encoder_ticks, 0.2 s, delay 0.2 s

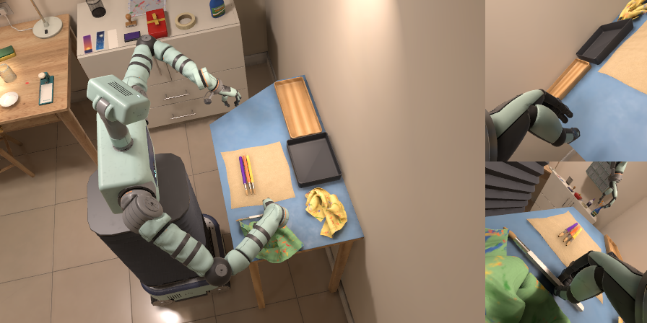R joints 47 52 -51 89 116 -72 -38, 464 -170 13, 0 0 -100, 1 100 0, 7, tips 13 29 105, 18 48 105, 4 48 106. L joints 30 87 -34 132 70 -74 82, 421 310 134, 0 0 -100, -100 1 0, 19, tips 12 -23 104, 17 -55 106, 3 -55 105. Torso joints 283. Base. Camera 356 -901 1616, 3 53 -85, 98 -20 -9
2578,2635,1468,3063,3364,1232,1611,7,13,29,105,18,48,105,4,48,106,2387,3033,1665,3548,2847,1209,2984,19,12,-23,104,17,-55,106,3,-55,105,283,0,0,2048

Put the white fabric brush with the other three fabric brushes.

2590,2648,1470,3084,3374,1223,1634,0,14,43,100,17,39,102,4,42,103,2387,3034,1665,3549,2847,1209,2984,20,13,-23,104,17,-55,106,3,-55,105,283,0,0,2048
